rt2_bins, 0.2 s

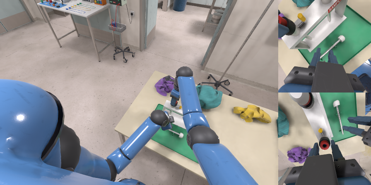R 633 71 196, 0 0 -100, -98 18 0, 42. L 518 54 120, 47 -21 -86, -76 -59 -27, 28. Base. Camera 98 36 867, 56 30 -77, 47 -88 0

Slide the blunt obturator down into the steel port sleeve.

0 128 128 130 128 128 128 142 128 127 127 129 128 127 178 128 128 128
